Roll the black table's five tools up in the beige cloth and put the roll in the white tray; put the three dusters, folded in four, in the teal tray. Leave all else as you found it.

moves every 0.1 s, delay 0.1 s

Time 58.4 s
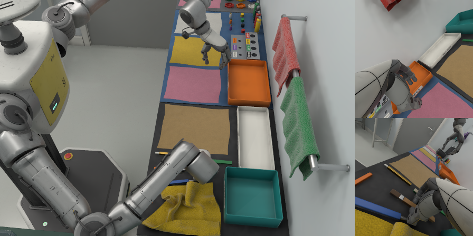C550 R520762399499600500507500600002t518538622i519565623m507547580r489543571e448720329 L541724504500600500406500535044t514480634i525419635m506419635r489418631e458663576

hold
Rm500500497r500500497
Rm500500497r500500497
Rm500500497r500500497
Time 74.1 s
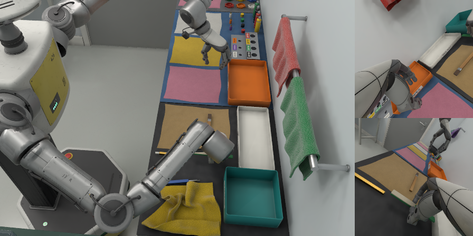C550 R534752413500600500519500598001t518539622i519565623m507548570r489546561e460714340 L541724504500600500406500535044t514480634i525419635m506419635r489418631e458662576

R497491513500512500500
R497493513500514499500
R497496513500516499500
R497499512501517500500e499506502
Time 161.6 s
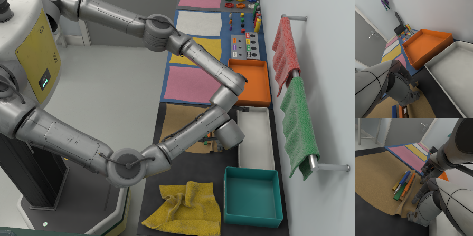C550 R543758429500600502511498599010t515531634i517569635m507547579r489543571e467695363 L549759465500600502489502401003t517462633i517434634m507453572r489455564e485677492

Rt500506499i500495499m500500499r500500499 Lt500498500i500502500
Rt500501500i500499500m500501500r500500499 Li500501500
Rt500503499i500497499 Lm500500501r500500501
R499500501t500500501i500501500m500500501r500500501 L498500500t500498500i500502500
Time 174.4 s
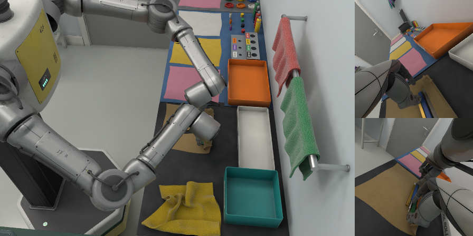C550 R524754433500600502512498599016t515528634i516574636m507547579r489543572e459698349 L528754467500600502489502401017t515472634i516426635m507453578r489456571e488670509

L499500501i500501500m500500502
R498500500 L498500501m500500502
R498500500 L497501501
R497500500 L496501501
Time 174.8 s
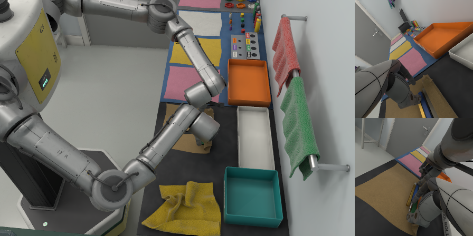C550 R524754432500600502512498599016t515528634i516574636m507546580r489543572e458699348 L527754467500600502489502401016t515472634i516426635m507453580r489456572e488671509

R495500500 L495500502
R493501500 L494500502
R493501501 L493501502
R492500501 L492500502500501500500
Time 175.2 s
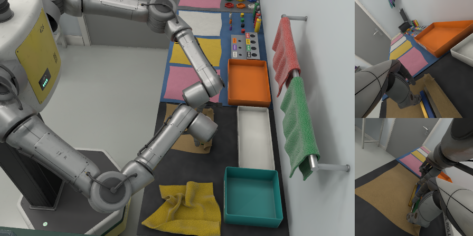C550 R522755432500600502512498599016t515528634i516574636m507546580r489543572e457700347 L525755467500600502489502401016t515472634i516426635m507453580r489456572e488671511

R492499500500501500500 L492499502500502500500
R491497500500504500500 L492497502500504500500
R491494500499506500500 L492494503499507500500
R490491501499508500500 L491490504499510500500
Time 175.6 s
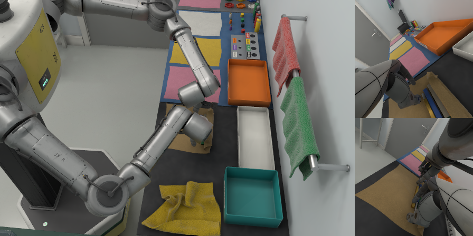C550 R518754432500600501517499599016t515528634i516574636m507546580r489543572e455701345 L522754468501600502482502402016t515472634i516426635m507453580r489456572e488670514

R489489501499510500500 L491488505499512500500
R489489500499510500500 L491488504499512501500
R490490500500509500500 L492489503499511501500
R493492501500507500500 L494492503500509500500
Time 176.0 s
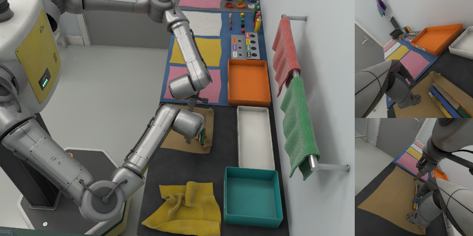C550 R514750432500600501530500595016t515528634i516574636m507546580r489543572e452702341 L519749470500600500466500406016t515472634i516426635m507453580r489456572e488664520

R495495500500504500500 L496495503500506500500
R497497500500502500500 L497497502
hold
hold
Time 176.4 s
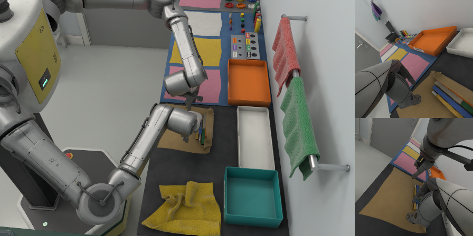C550 R513748432500600501534499594016t515528634i516574636m507546580r489543572e451702341 L518748470501600500461500408016t515472634i516426635m507453580r489456572e488663522

hold
R501499500t500501500i500498500 L502499499500499500500t500499500
R505499500500498500500t500506499i500494499m500501499r500501499 L505499499500498500500t501494499i501504499m500500499r500500499
R512499500500495500500t500501500i500498500m499501501r500501500 L511499498500495500500t500498500i500501500m500499500r500501500
R519499500500492500500t500503499i500496499m499500500 L517499497501491500500t500498499i500501500r500501500
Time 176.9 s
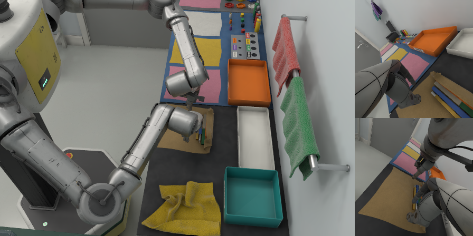C550 R515748432500600501532500595012t515530634i517571635m507547579r489543571e453701342 L519748470500600500463500407012t515469634i517428635m507453580r489456571e488663520

R524499499500491500500t500499500i500501500m500500501 L523499497501488499500t500494498i500505499m500500499r500500499
R526499499501490500500 L525499496501488499500t500501500i500501500m500500501r500499500
R525499499501491499500 L524499497501489499500t500498500i500502500m499500500r500499500
R522500499501492499500 L521500497501490499500t499505501i499498501m500500501r500500501
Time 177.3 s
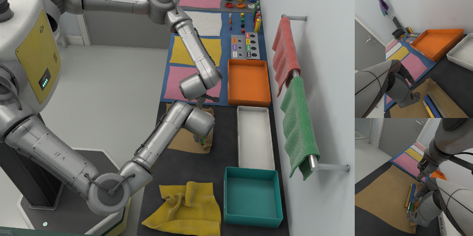C550 R524749432499600501521499598012t515531634i517571635m507547580r489544571e458697346 L528748469500600502477502403008t516466633i517430634m507453579r489457571e489665514

R516502500500494499500 L514503498500493499500
R509505500500497500500 L508505499500496499500
R504506500500499500500 L504506500t500501500
R502506500 L502506499
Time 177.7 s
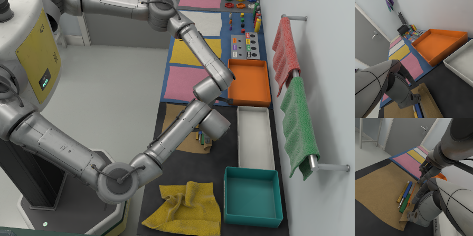C550 R532751431499600502512498599012t515530634i517571635m507547580r489544571e462695353 L536750468500600503488503401014t515470634i516428636m507453580r489457572e488668506

R500504500 L500505500
R499502501
L499500501
hold
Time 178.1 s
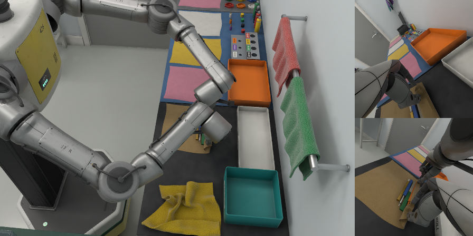C550 R532752431499600502512498599012t515530634i517571635m507547580r489544571e462696353 L536752467500600503488503401013t515470634i516428636m507453580r489457572e488668506

R499499500
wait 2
R499499500
L499500501
R499500500 L499501501
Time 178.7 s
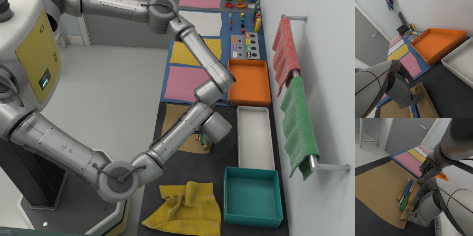C550 R533753431500600502512498599012t515530634i517571635m507547580r489544571e462696353 L536752467500600503488503401013t515470634i516428636m507453580r489457572e488669506

R499502500 L499502500
R499502501 L500503500
R500502500 L500503500
hold
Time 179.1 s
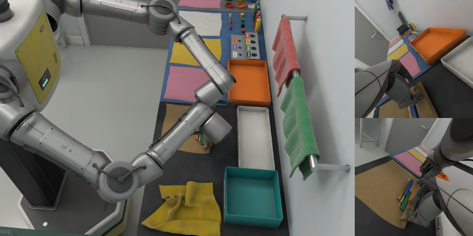C550 R533754431500600502512498599012t515530634i517571635m507547580r489544571e462696354 L537754467500600503488503401013t515470634i516428636m507453580r489457572e488669505

L498500500
hold
hold
hold
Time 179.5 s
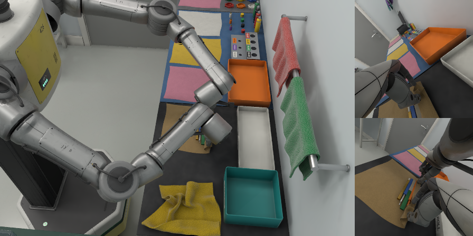C550 R533754431500600502512498599012t515530634i517571635m507547580r489544571e462696354 L536754467500600503488503401013t515470634i516428636m507453580r489457572e488670505

hold
Rt500502500i499498500 Lt500498501i500504500
R499499501t501503500i500496500 Lt501496501i501506500
Lt501496500
Rt500503500i500496500 Lt501494500i501506500
Ri500496500 Lt501494500i500505500
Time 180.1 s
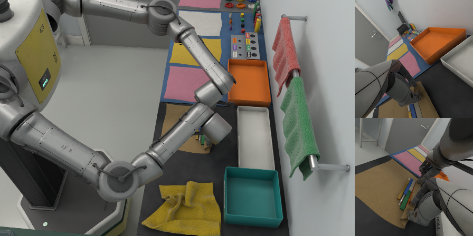C550 R533754431500600502512498599008t516533634i517568635m507547580r489544571e462696354 L536754467500600503488503401007t516467634i517434636m507453580r489457572e488670505

Rt500502500i500496500 Li500505500
Rt500503500i500495500 Lt501495500i501506500
Ri500496500 Lt501495500i501506500
Rt500503500i500495500 Lt501495500i501506500
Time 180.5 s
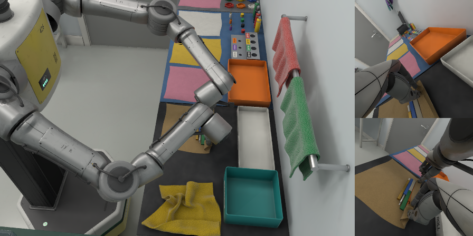C550 R533754431500600502512498599003t516536634i517563636m507547580r489544571e462696354 L536754467500600503488503401000t517460635i518440636m507453580r489457572e488670505

Rt501503501i501495500 Lt501495500i501506499
Ri501495500 Lt501494500i501506498
Rt501504500i501495499 Lt501493499
Rt501505500i501495499 Li500503499
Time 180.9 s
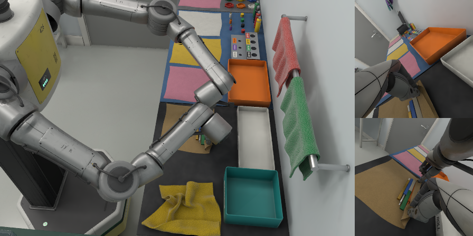C550 R533754431500600502512498599000t517539635i518557636m507547580r489544571e462696354 L536754467500600503488503401000t517458636i518443636m507453580r489457572e488670505

Rt501505500i500496499 Lt501490496i501510497m500500499r500500499
Rt501505500 Lt502484494i503516494m500500496r500500497
Rt501507500i500495499 Lt503479492i504521492
Rt501508499 Lt502479492m500500496r500500497
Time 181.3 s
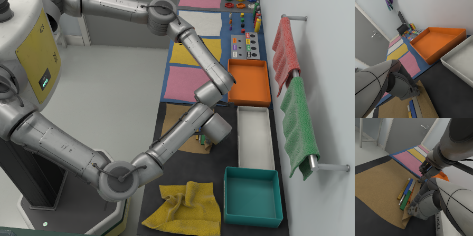C550 R533754431500600502512498599000t517541635i518557636m507547580r489544571e462696354 L536754467500600503488503401000t517457635i519444636m507453578r489457570e488670505

Rt501508499i500498500 Lt502479492m500500497r500500497
Rt502512496i502491497m500500499r500500499 Lt503477492i504519492m500500497r500500497
Rt502518493i503484494m500500496r500500497 Lt503477492m500500497r500500497
Rt503522491i504478491 Lt503477492m500500497r500499497
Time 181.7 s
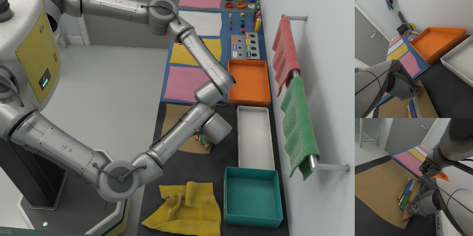C550 R533754431500600502512498599000t517543636i518558636m507547580r489544571e462696354 L536754467500600503488503401000t517456635i518447635m507453574r489457566e488670505

Rt502522491m500500496r500500497 Lt502479492i503518492m500500497r500499497
Rt502522492m500500497r500500497 Lt502479492m500500497r500499497
Rt503522492m500500497r500500497 Lt503478492m500500497r500499497
Rt503522492m500500497r500500497 Lt502478492m500499498
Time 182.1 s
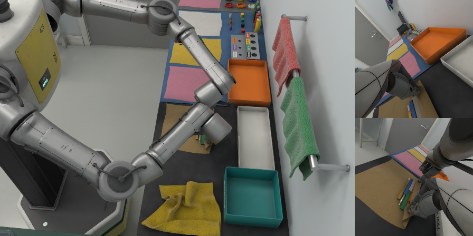C550 R533754431500600502512498599000t517543635i518556636m507547575r489544567e462696354 L536754467500600503488503401000t517456635i519446635m507453570r489456563e488670505

Rt503522492m500500497r500501497 Lt503479492m500499498r500499499
Rt503522492m500500497r500501497 Lt503479492m500499499r500498499
Rt503522492m500500497r500501497 Lt503479492
Rt503522492m500500497r500501497 Lt503479492
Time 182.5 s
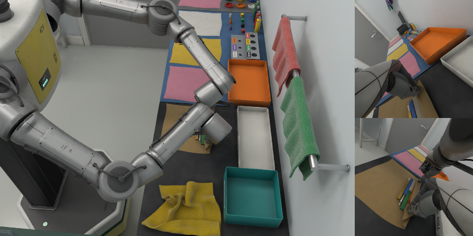C550 R533754431500600502512498599000t517543635i518556636m507547571r489545564e462696354 L536754467500600503488503401000t517456635i520446635m507452568r489454561e488670505

Rt503522492m500501498 Lt503479492
Rt503522492m500501498r500501498 Lt503479492
Rt503522492m500501499 Lt503479492
Rt503522492 Lt503479492
Rt503522492 Lt503479492
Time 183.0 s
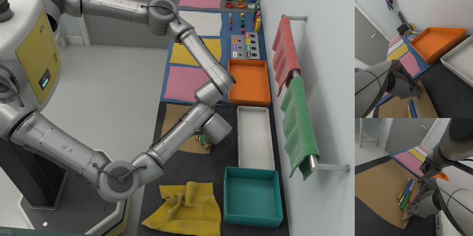C550 R533754431500600502512498599000t517543636i518556636m507548568r489546560e462696354 L536754467500600503488503401000t517456635i520446635m507452568r489453560e488670505

Rt503522492 Lt503479492
R498499500t503522492 Lt503479492
Rt503522492 Lt503479492
R497497500t503522492 L497497501t503479492
R496496501t503522492 L495496501t503479492
R494495501t503522492 L495496501t503479492
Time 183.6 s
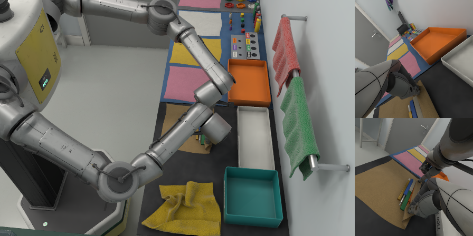C550 R532753431500600502512498599000t517543636i518556636m507548568r489546560e462696353 L536753467501600503488503401000t517456635i520446635m507452568r489453560e488669506

R493496501t503522492 L494496501t503479492
R493496501t503522492 L493496502t503479492
R492497501t503522492 L493497502t503479492
R492498501t503522492 L492498501t503479492
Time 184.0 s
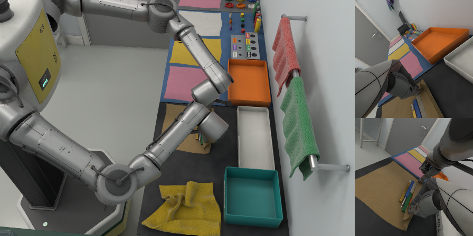C550 R530752432500600502512498599000t517543636i518556636m507548568r489546560e461696352 L534752468501600503488503401000t517456635i520446635m507452568r489453560e488668507

R492499500t503522492 L491499501t503479492
R492499500t503522492 L491499501t500498499i498499500m500500501r500501501
R492499500t503522492 L492499502t500499499m500501506r500502505
R492500501t503522492 L492500501t501498499m500501508r500503507
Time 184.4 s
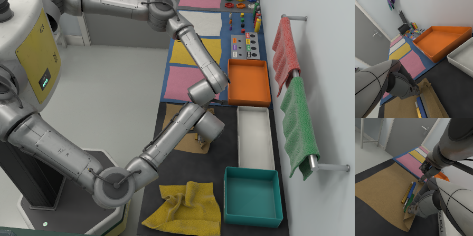C550 R527752432500600502512498599000t517543636i518556636m507548568r489546560e459697349 L530752468501600503488503401000t517457635i518443636m507452569r489454561e488668510

R492500501t503522492 L492501501t501496498i500503499m500501507r500502507
R492501501t503522492 L492501501t501494498i501505499r500501503
R492501501t503522492 L493500501t501494498m499500500
R493501501t503522492 L493500501m500500498r500500498
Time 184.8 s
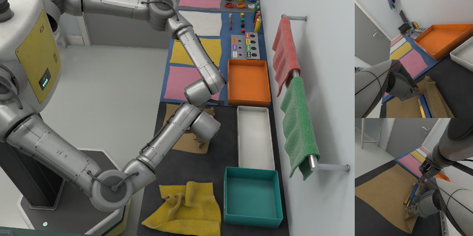C550 R524753432500600502512498599000t517543636i518556636m507548568r489546560e458698348 L527753468501600503488503401000t517456635i519444636m507453576r489456568e488669511

R493501501t503522492 L493501501t501495498i500503499
Rt503522492 Lt501496498i500502499m501500500r500500499
R497500500t503522492 L497500501m500500501r500500501
R498499500t503522492 L498499500t501496499i501500500m500500502r500500502
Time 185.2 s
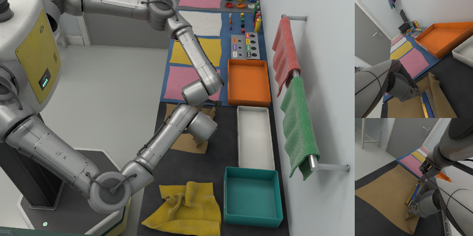C550 R522753432500600502512498599000t517543636i518556636m507548568r489546560e457699347 L526753469501600503488503401000t517458635i519446635m507453575r489456566e488669512

Rt503522492 Lt501496499i500499500m499500502r500500503
Rt503522492 Lm500500502
Rt503522492 Lt501496499i500498500m500500502
Rt503522492 Lr500500501
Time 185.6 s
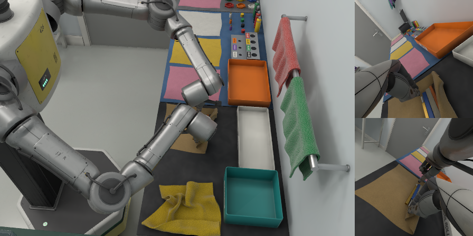C550 R522753432500600502512498599000t517543636i518556636m507548568r489546560e457699347 L525753468500600503488503401000t517459635i519446635m507453579r489456570e488669512

Rt503522492 Lm500500501
Rt503522492 Lm500500501
Rt503522492
Rt503522492 Lt501497498
Rt503522492
Rt503522492
Rt503522492 Lt501494498i500500499m500500499r500500499
Rt503522492 Lt501495499i500499500
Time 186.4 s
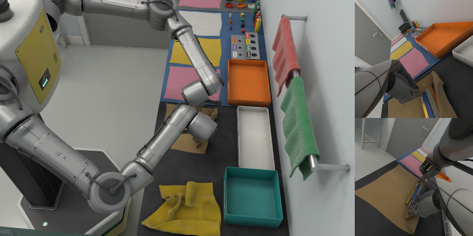C550 R522753432500600502512498599000t517543636i518556636m507548568r489546560e457699347 L525753468500600503488503401000t517459634i519447635m507453578r489456569e488669512

Rt503522492 L500498501500501500500t500503500i499491502r500501500
Rt503522492 L501497502500504500500t498513500i498480502m500500502r500500502
Rt503522492 L502495502499507500500t497518500i497474502
Rt503522492 L503494503499510500500i498481499r500500502
Rt503522492 L505493503499513500500t499507500i499491499
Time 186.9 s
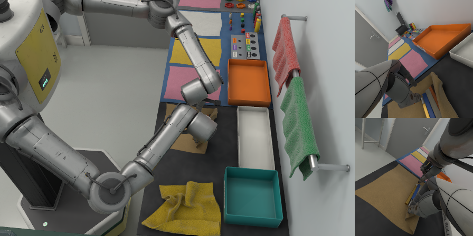C550 R522753432500600502512498599000t517543636i518556636m507548568r489546560e457699347 L527752469500600502479502402020t514475634i517424637m507453580r489456571e488667514

Rt503522492 L505493503499514500500
Rt503522492 L505492503499514500500t500499500
Rt503522492 L505493502499515500500e499496512
Rt503522492 L505495502499516500500e499496512
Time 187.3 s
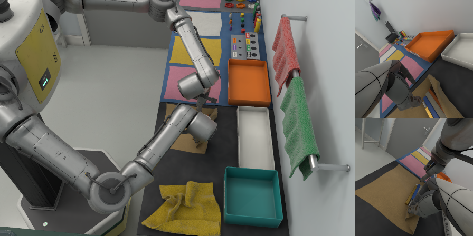C550 R522753432500600502512498599000t517543636i518556636m507548568r489546560e457699347 L529749470501600501461501408022t514476634i517422636m507453580r489457572e488663517

Rt503522492e503497501 L504498501500516500500t500499500
Rt503522492 L504498501500516500500
Rt503522492 L503499500500516500500
Rt503522492 L503499500500517499500
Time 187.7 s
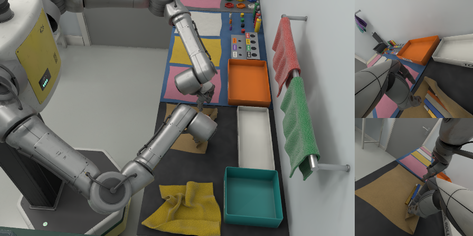C550 R522753432500600502512498599000t517543636i518556636m507548568r489546560e458698346 L531749470500600500438500422021t514475634i517422636m507453580r489457572e488660523

Rt503522492 L504499500500517499500
Rt503522492 L504499501500516499500
Rt503522492 L504499501500516500500
Rt503522492 L504498500500517500500
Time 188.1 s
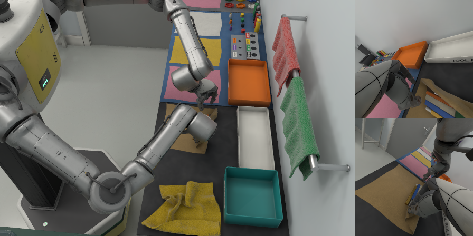C550 R522753432500600502512498599000t517543636i518556636m507548568r489546560e458698346 L534749470501600501420501440021t514475634i517422636m507453580r489457572e488657527

Rt503522492 L504498500499517499500
Rt503522492 L504499501499516499500
Rt503522492 L503500501500516500500
Rt503522492 L504499501500517500500t500499500
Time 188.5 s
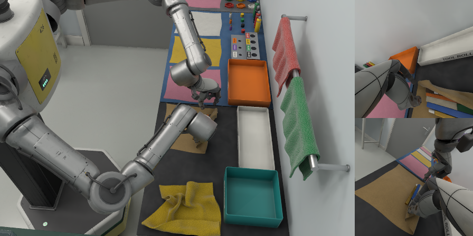C550 R522753432500600502512498599000t517543636i518556636m507548568r489546560e458698346 L536749470501600501408501461021t514475634i517422636m507453580r489457572e486655532

Rt503522492 L504499500500517499500
Rt503522492 L504499500499516499500
Rt503522492 L504499500499516499500
Rt503522492 L504499500500517500500
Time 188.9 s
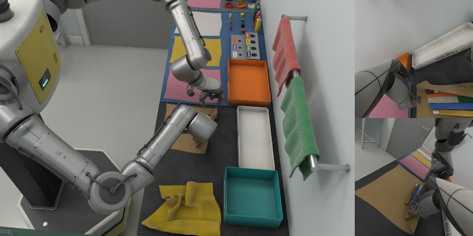C550 R522753432500600502512498599000t517543636i518556636m507548568r489546560e458698346 L538749470502600500402502482021t514474634i517422636m507453580r489457572e485653535

Rt503522492 L503499500500517500500
Rt503522492 L503498500499516499500
Rt503522492 L504499501499516499500
Rt503522492 L504500500500515500500
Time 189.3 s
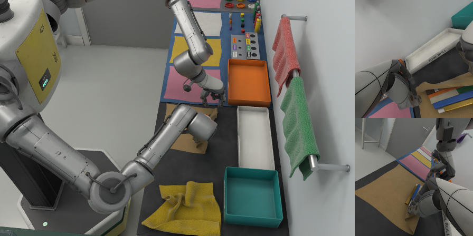C550 R522753432500600502512498599000t517543636i518556636m507548568r489546560e458698346 L540749470503600500400503506020t515474634i517422636m507453580r489457572e484652540

Rt503522492 L504502500500512500500
Rt503522492 L503505500500508500500
Rt503522492 L502506500
Rt503522492 L501504499499501500500
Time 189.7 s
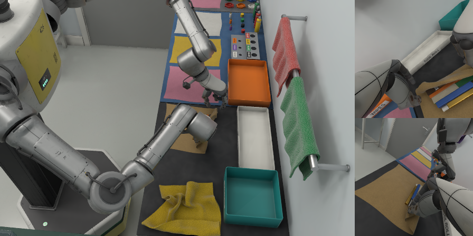C550 R522753432500600502512498599000t517543636i518556636m507548568r489546560e458698346 L542751470502600500402502522020t515474634i517422636m507453580r489457572e483652541

Rt503522492 L499502499
Rt503522492
Rt503522492
Rt503522492 L499499500
Rt503522492
Rt503522492
Rt503522492
Rt503522492 L499500500
Rt503522492
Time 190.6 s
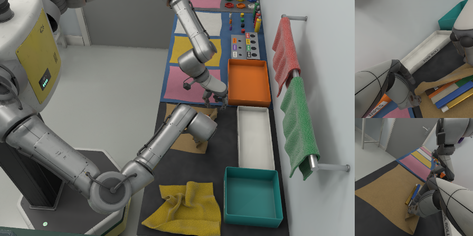C550 R522753432500600502512498599000t517543636i518556636m507548568r489546560e458698346 L542752470502600499403502522020t515474634i517422636m507453580r489457572e483653541

Rt503522492 L499502500
Rt503522492 L499505500
Rt503522492 L499507499
Rt503522492 L499507499
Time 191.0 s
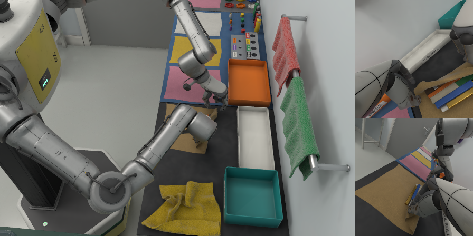C550 R522753432500600502512498599000t517543636i518556636m507548568r489546560e458698346 L542754470502600499403502522020t515474634i517422636m507453580r489457572e484654540

Rt503522492 L499507499
Rt503522492 L499506499
Rt503522492 L499504499
Rt503522492 L499502500
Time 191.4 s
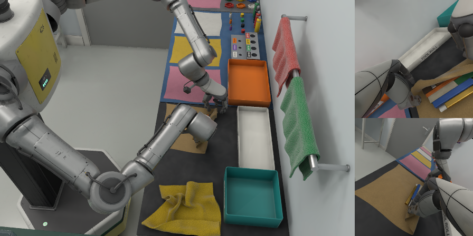C550 R522753432500600502512498599000t517543636i518556636m507548568r489546560e458698346 L542757469502600499403502522020t515474634i517422636m507453580r489457572e484656539

Rt503522492
Rt503522492
Rt503522492 Li499501499
Rt503522492
Rt503522492 Li500503499
Rt503522492 Lt501496500i500505500
Rt503522492
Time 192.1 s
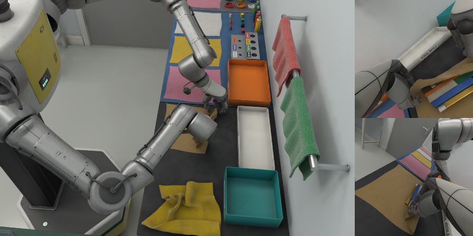C550 R522753432500600502512498599000t517543636i518556636m507548568r489546560e458698346 L542757469502600499403502522019t515474634i516424635m507453580r489457572e484657539

Rt503522492 Lt501496500i500504500
Rt503522492 Lt501496500i500505500
Rt503522492 Li500506500
Rt503522492 Lt500496500
